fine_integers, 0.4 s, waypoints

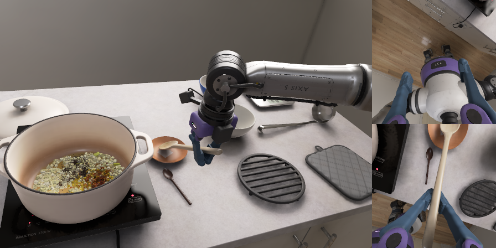R 362 -509 126, 7 -5 -100, -60 -80 0, 0. L 308 -2 425, 0 0 -100, 0 -100 0, 100. Camera 231 -35 554, 29 -76 -58, -89 -43 11
36223,-50945,12590,29578,-9782,1200,0,30821,-245,42545,31398,26,-5,10000

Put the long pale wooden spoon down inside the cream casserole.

36294,-50986,5995,29589,-9775,1193,0,30843,-274,42540,31401,26,-9,10000
